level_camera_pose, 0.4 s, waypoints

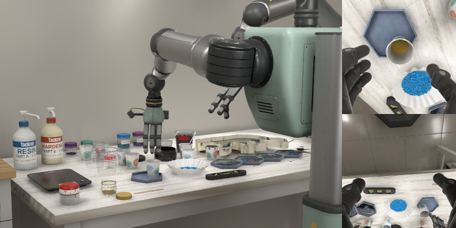R 226 265 1720, 0 100 0, -85 0 -53, 101, tips 0 -60 145, 23 102 129, 0 59 147, -23 102 129. L -61 428 1966, -1 100 3, 5 -3 100, 83, tips 0 51 145, 23 -50 147, 0 -50 147, -23 -50 147. Camera 548, 0 16 99, 100 -1 0
R556566680500600500415500447101t500500500i500500500m500500500r500500500 L485607741499600503505497600083t500500500i500500500m500500500r500500500

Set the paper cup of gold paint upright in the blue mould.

R556566680500600500415500447102 L484621742499600503505497600077t500497500i500502500m500502500r500502500
